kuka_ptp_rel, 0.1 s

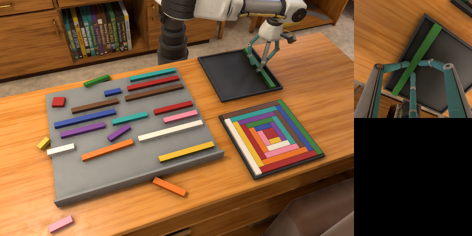R joints 103 -5 -100 83 -81 80 -3, 420 211 26, -3 0 -100, -2 -100 0, 28, tips 0 -17 200, 19 12 199, -20 11 199. Torso joints 253. Base. Camera 1135 -415 776, -58 24 -78, 33 94 4

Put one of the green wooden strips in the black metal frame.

PTP_REL {A1 -0.05, A2 -0.08, A3 -0.04, A4 -0.03, A5 -0.05, A6 -0.04, A7 0.05}
GRIP(13.3)
